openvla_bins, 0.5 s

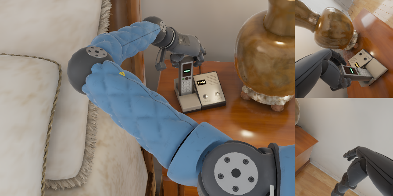R 847 -87 837, 7 68 73, 14 -73 67, 96, tips 17 -13 122, 29 106 124, 6 107 125, -18 107 121. L 118 -109 1106, 0 37 93, -98 19 -7, 41, tips 17 -20 123, 26 -78 124, 6 -78 124, -15 -72 121. Camera 906, -7 -68 -73

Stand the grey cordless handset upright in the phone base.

128 128 128 128 128 128 255 128 128 128 128 128 128 128 128 128 128 128 128 127 129 129 128 128 128 71 128 128 128 128 128 128 128 128 128 128 128 128
